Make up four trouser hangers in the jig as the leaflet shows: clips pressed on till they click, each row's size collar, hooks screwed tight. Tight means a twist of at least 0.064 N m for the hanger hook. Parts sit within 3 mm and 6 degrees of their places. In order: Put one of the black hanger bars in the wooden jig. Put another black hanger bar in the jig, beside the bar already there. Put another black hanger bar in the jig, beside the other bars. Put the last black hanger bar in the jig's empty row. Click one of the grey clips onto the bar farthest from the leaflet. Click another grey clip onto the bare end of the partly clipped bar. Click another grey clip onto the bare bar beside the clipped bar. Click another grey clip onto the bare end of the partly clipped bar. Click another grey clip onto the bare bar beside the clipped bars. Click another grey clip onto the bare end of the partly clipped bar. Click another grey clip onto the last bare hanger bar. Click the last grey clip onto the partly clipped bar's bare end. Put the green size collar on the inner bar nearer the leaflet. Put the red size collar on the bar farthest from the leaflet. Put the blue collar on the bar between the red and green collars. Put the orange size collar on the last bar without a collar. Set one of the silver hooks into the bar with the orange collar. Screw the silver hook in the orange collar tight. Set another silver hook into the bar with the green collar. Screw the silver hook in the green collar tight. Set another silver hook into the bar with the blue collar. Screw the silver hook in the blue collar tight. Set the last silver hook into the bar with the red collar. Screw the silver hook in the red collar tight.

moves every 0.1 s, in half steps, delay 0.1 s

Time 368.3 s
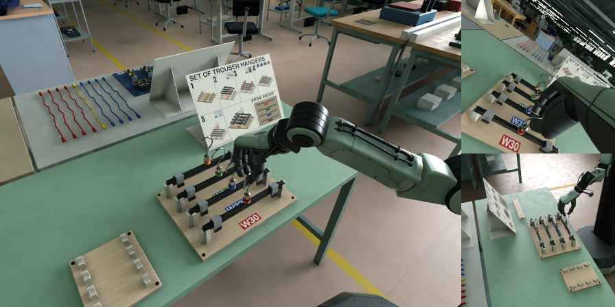C539 R515630386493600501451495587014t519540648i527573650m505573650r484574645e620598346

R500500502498566510500
R500500502498566508500
R500500504496566508500t501501500
R500500504492566506500
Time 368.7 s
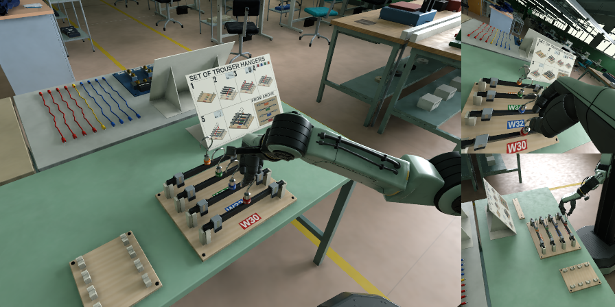C539 R515630387486599505500495600014t519539649i527573650m505573650r484574645e612596346

R500500504490566504500
R500498504492556502500t501500499m500499499
R500496500498508498500
R500494496504460494500
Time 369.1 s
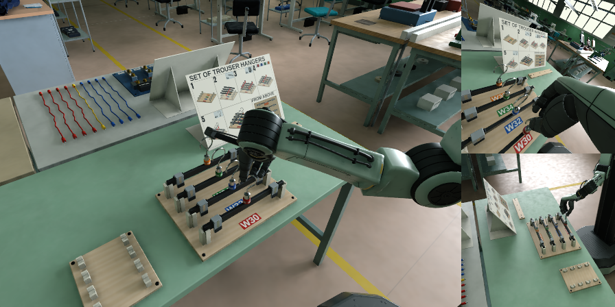C539 R514630388484599506541501591014t520540649i527573650m505573650r484574645e599591346

R502488496508438494500
R502484496508434494500t499500501m500501501
R500486496506434492500
R498490498504434490500t499500500
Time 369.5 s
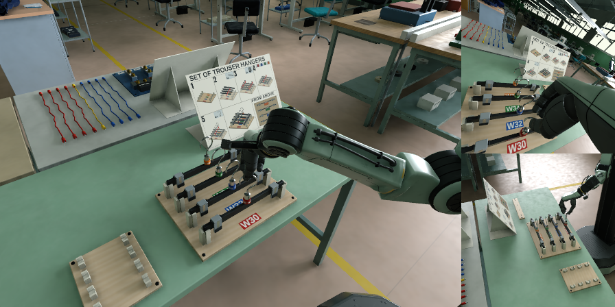C539 R515627386487599504496495600014t520540649i527573650m505572650r484574645e609595346

R498496498502434490500
R500498496502434490500
R502500496500434490500
R502500498500434492500
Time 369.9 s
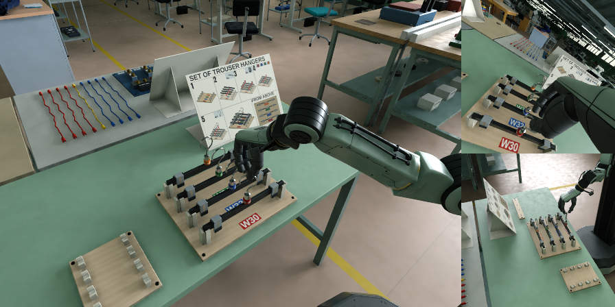C539 R515626386495600502447496585014t519540649i527573650m505573650r484574645e617597346

R500500500500434494500
R502500500498436494500
R504500498498438496500
R504500498498436500500
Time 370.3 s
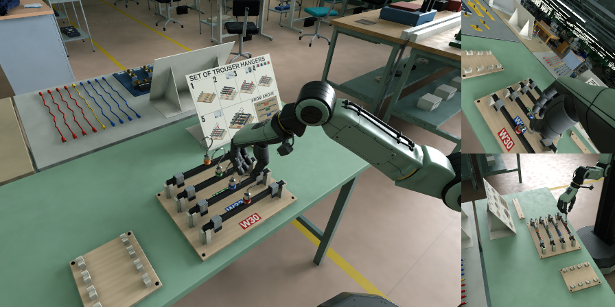C539 R516626385500600500410500543014t519540649i527573650m505573650r484574645e621598349

R504502498498436502500
R504500500500436502500
R504500500502434504500
R504500500504434506500
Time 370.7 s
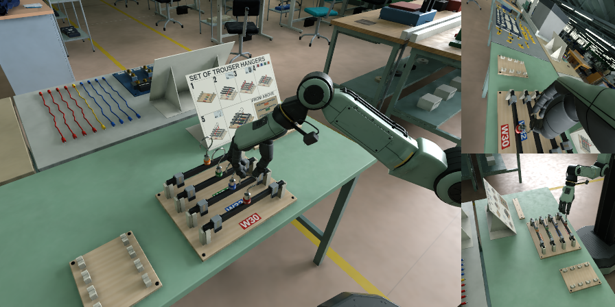C539 R516626385499600501400499501014t519540649i527573650m505573650r484574645e620597352

R506502502504434508500
R506502502506434508500
R506500502508434506500
R506500502508434504500
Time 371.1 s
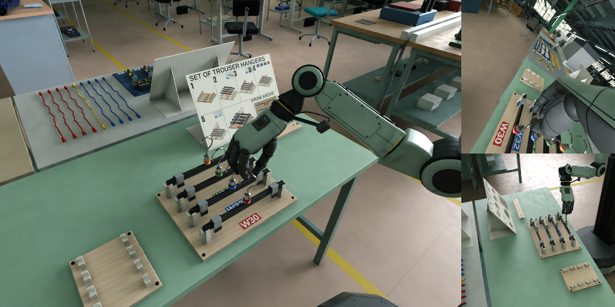C539 R517626385490599504416494446014t519540649i527573650m505573650r484574645e614595359

R504502502508434502500
R502506502510434502500
R502510504510434500500
R504516504508436496500
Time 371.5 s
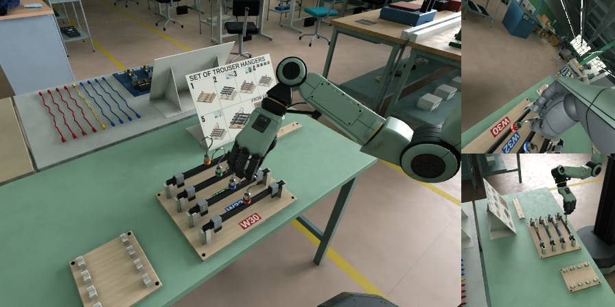C539 R518627386486599506448497415014t519540649i527573650m505573650r484574645e608592364

R502512502506458496500
R500504500502484498500
hold
hold
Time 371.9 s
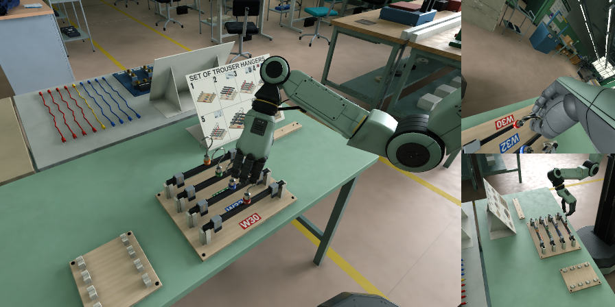C539 R518629386485599505472501404014t519540649i527573650m505573650r484574645e601589368

hold
hold
R498506500496528500500
R498510498492558502500
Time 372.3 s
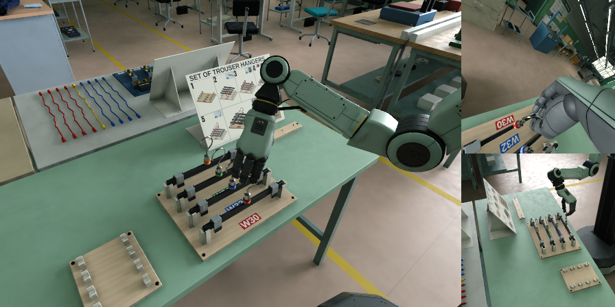C539 R518629386486599505469501405014t519540649i527573650m505573650r484574645e600588368

R500506496490566502500
R500500496490566500500
R496500498490568496500t501500500
R494500498490568494500m500499499
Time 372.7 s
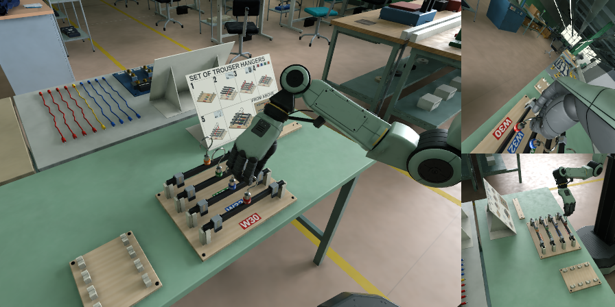C539 R518630385489599504427495432015t519539649i527573650m505573650r484574645e611594362

R494500500492566494500
R494500500492566494500
R496500500494568494500
R496500498496566494500t500501500
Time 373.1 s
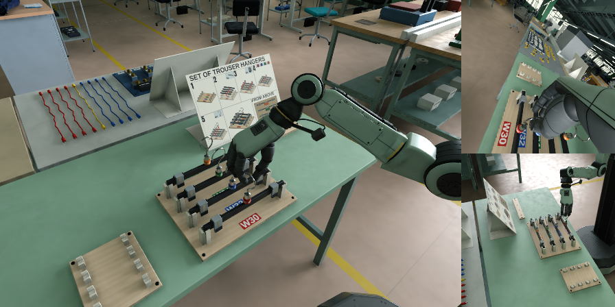C539 R517630385498600500401498483015t520539649i527573650m505573649r484574645e619597354

R494498500498566496500
R494500500500564498500
R496500500500564500500
R498500500500564500500
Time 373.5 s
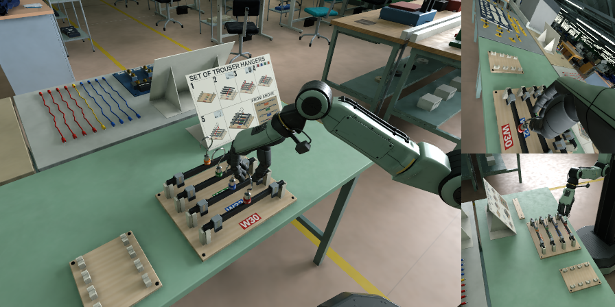C539 R516630385500600499404500526015t519539649i527573650m505573649r484574645e622598351

R498500502502564502500m500499500
R496500502502564504500
R498500502502562506500
R498500502502562508500t501502500m500500501
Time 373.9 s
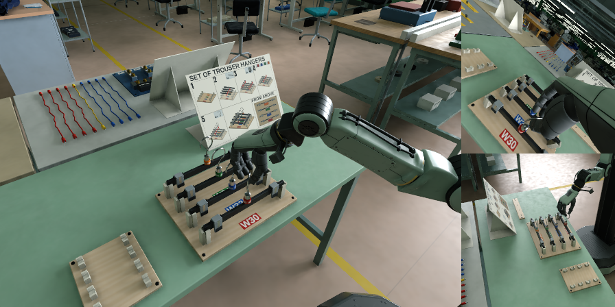C539 R515630385497600500428498569015t519539649i527573650m505573650r484574645e622598348

R498500502502564508500
R500500502500566510500
R500500504498566510500
R500500504496566510500m500499499
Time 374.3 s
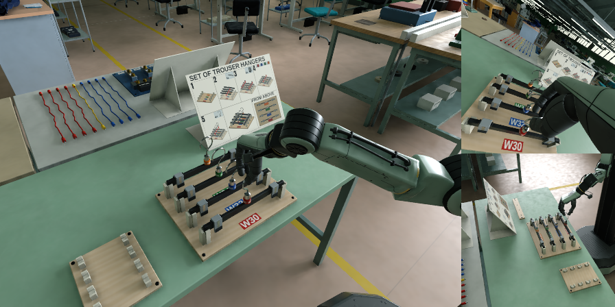C539 R515630386490599503470494595014t520540649i527573650m505573651r484574645e618597346

R500500504496566508500
R500500502494566506500t500500499
R500498502492566504500
R502498504490564502500
